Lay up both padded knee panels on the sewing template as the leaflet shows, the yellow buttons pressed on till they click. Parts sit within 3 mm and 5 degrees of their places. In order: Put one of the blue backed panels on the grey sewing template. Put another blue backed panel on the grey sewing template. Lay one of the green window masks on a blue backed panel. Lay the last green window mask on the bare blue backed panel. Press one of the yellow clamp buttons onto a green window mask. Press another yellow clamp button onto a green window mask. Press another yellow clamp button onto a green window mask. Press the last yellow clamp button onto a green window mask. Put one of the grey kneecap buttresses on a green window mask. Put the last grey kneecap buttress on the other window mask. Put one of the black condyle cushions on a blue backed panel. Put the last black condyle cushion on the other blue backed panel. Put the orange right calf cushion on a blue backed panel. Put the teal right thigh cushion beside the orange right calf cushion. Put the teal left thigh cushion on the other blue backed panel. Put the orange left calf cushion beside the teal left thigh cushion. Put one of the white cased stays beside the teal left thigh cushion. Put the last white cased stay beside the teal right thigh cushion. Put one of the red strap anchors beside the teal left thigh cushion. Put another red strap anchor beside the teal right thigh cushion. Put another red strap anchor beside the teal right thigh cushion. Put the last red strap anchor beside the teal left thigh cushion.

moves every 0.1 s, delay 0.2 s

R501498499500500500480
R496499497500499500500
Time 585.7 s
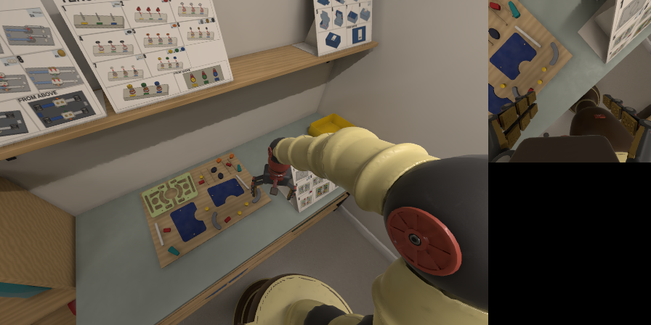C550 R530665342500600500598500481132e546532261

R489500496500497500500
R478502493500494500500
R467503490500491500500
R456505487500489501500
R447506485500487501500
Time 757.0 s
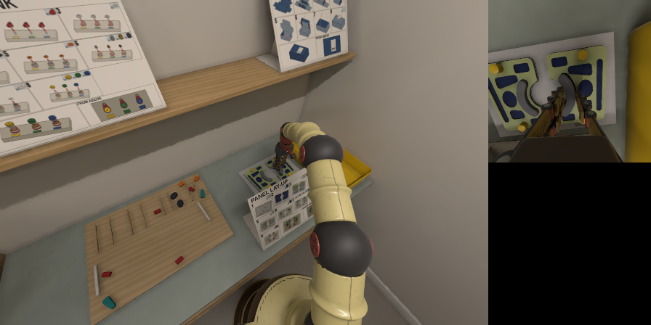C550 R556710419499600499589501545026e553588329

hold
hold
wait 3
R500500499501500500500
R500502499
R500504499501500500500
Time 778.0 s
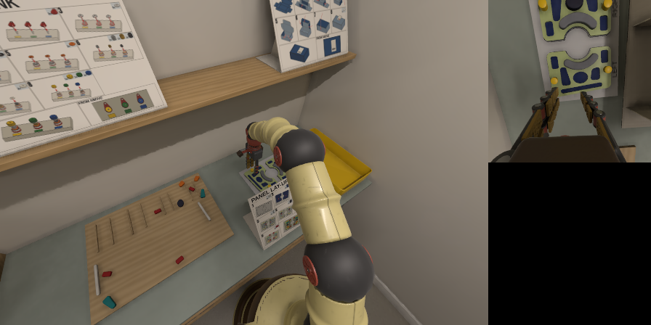C550 R510696402500600501548500413048e531572315

R441497472499503501500
R441499472500504501500
R441500473500504501500
R441500472500503501500
R441501473500503501500
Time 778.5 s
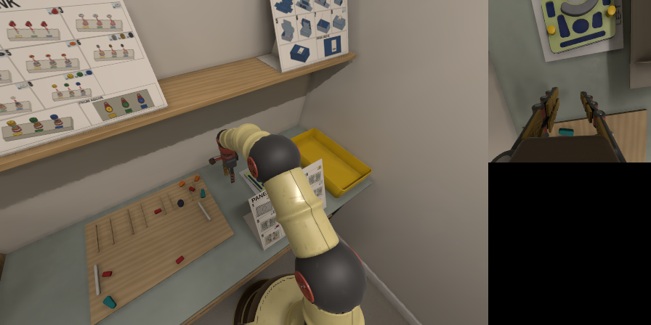C550 R476696387500600501542500409048e513570307

R441502473500503501500
R441503473500503501500
R441505472500504501500
R444506474500503501500
R449509476500502501500
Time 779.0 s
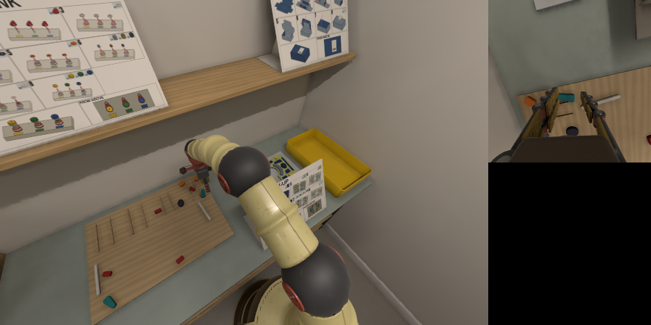C550 R448698374501600500537500407048e501573302

R457510480500502501500
R466511484
R478511488500500501500
R488510492
R495506496500499501500
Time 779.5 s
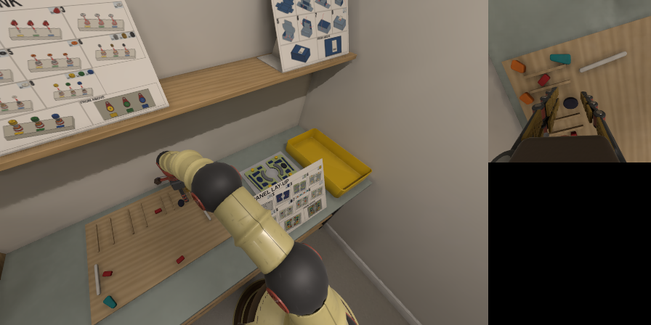C550 R422704363501600500533500406048e486583299

R499502498
hold
hold
hold
hold
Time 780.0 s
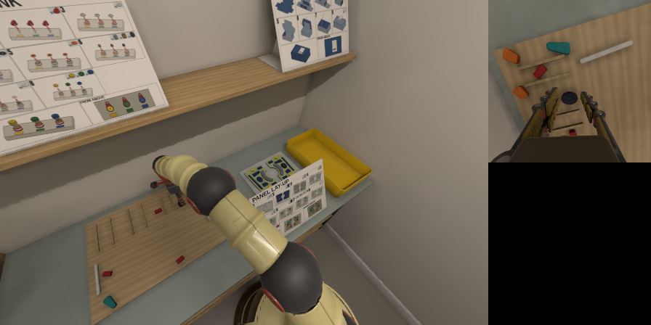C550 R419707362500600500534500406048e485585299

hold
R495501497500501500505
R489505495500502500500
R489507495
R493507497500501501500
R498506498
R501508498
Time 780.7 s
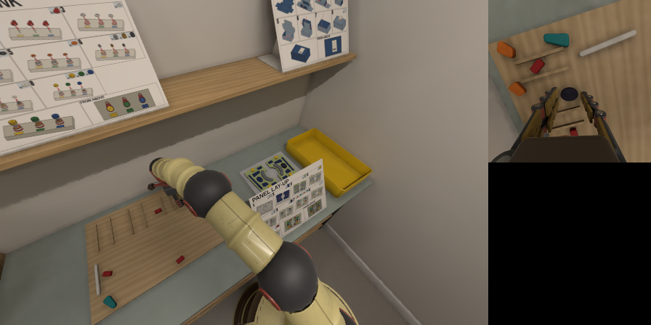C550 R415710360500600500532500405052e483587299

R501506499
R501505499
hold
R501500498
hold
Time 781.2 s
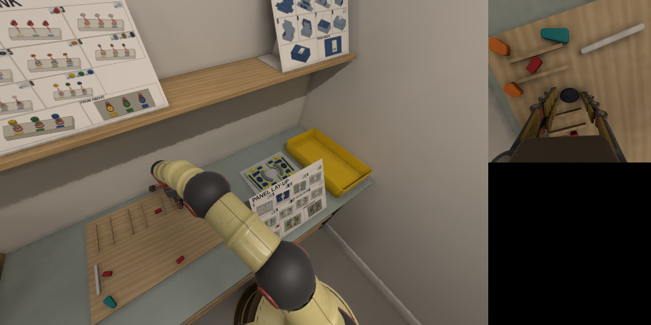C550 R415714360499600500532500405053e482590299

hold
R501498499
hold
hold
R501498499500500500483
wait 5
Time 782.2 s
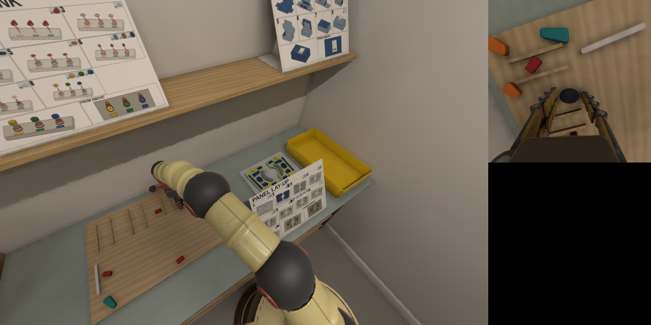C550 R415714360499600500532500405053e482590300

hold
hold
R501496499500500500493
R501493499
R501488499
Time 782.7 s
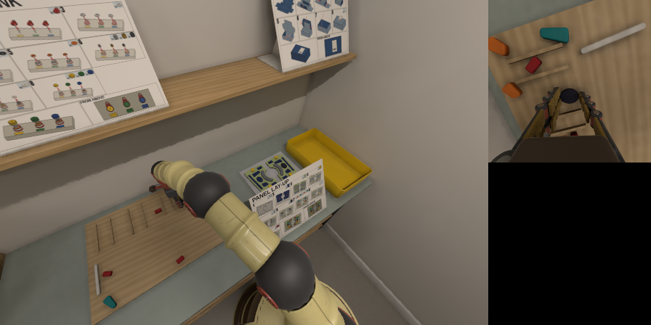C550 R415714360499600500532500405040e482590299

R502484499
R508480501
R518478505500501500500
R530477510
R541478514500499500500
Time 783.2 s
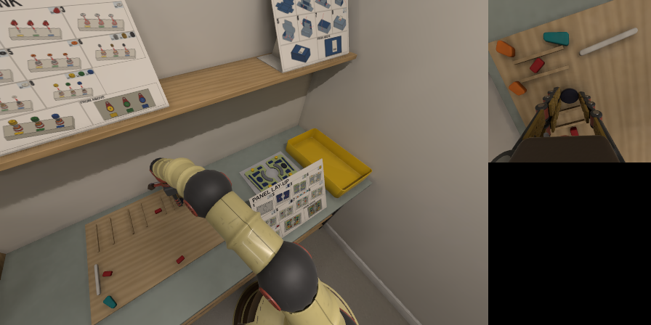C550 R416709361499600500532500405040e483587299

R551482517500497499500
R558485519500495499500
R561487520500495499500
R562489520500495499500
R562492521500495499500
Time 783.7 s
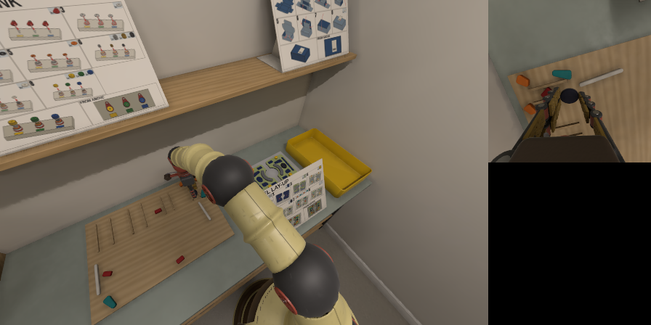C550 R438700369499600500535500406040e496575300

R562494521500495499500
R562496521500495499500
R562498521500494499500
R562499521500494499500
R563501521500495499500
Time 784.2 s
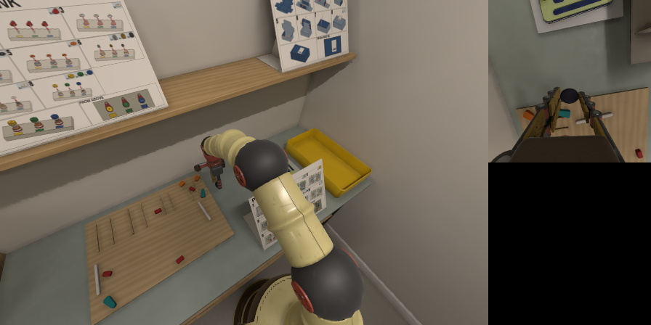C550 R469697380499600500543500410040e513569305

R563502521501495499500
R562504521501495500500
R559506519501496499500
R554509517500497499500
R545511515500497499500
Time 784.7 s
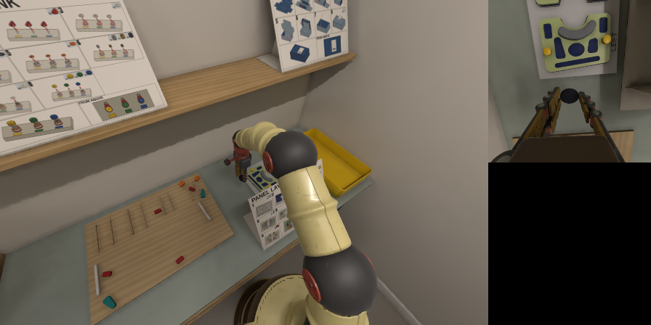C550 R501698392499600500552500414040e528568310

R535513512
R524513507
R513511503
R505506501501501500500
R502503499
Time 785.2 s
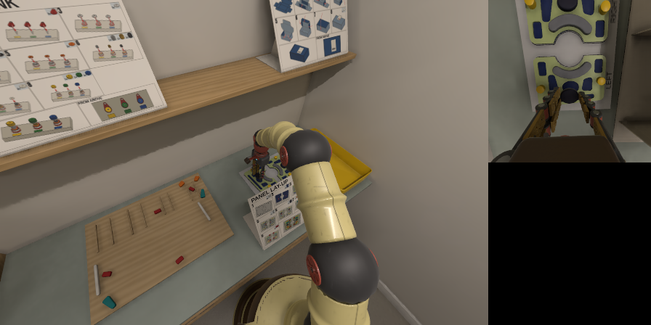C550 R522705400499600499555500417040e537573317

hold
hold
hold
hold
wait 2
R501502498501501500500
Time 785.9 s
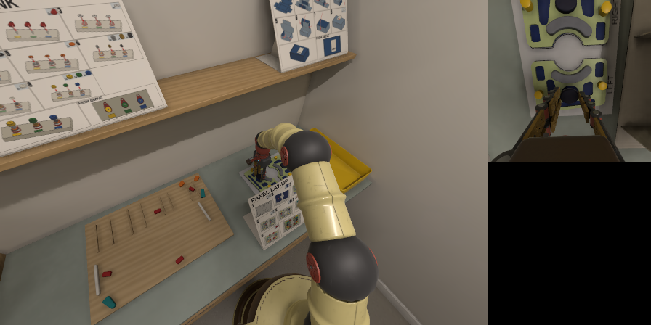C550 R523708400499600500554500416040e538575318

R501506497
R501509497
R501509498
R501507498
R501504499
R501502499
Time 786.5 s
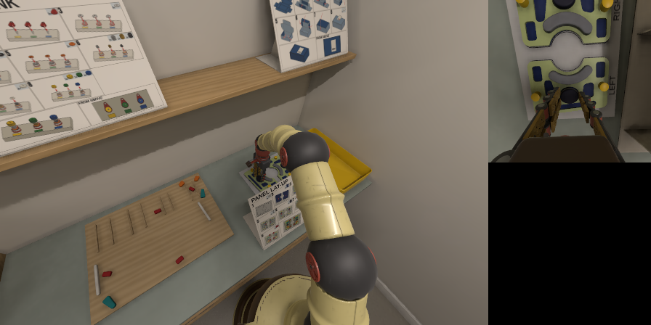C550 R524711400500600500554501416040e537576319

hold
R500499499
hold
hold
hold
